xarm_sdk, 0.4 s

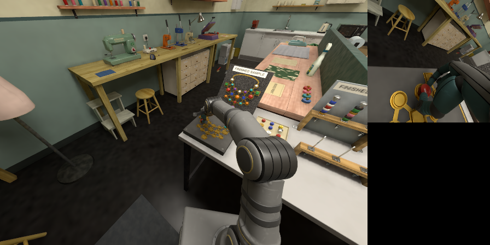R 599 135 39, 0 0 -100, 98 17 0, 10, tips 16 23 91, 16 53 92, 5 38 53. Base. Head 8 42. Camera 39 171 528, 73 10 -68, 14 -99 0
arm.set_servo_cartesian([599.3, 135.4, 39.5, 179.9, 0.0, 99.9])
arm.set_gripper_position(102)
arm.move_thumb(15.6, 23.1, 91.3)
arm.move_index(15.6, 52.8, 92.2)
arm.move_middle(5.5, 37.8, 53.5)
base.move(0.0, 0.0, 0.0)
head.move(8.0, 41.9)

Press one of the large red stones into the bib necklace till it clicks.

arm.set_servo_cartesian([598.4, 134.7, 22.7, 179.9, 0.0, 99.9])
arm.set_gripper_position(0)
arm.move_thumb(17.9, 45.9, 77.3)
arm.move_index(19.2, 31.8, 78.1)
arm.move_middle(5.5, 37.3, 53.3)
base.move(0.0, 0.2, 0.0)
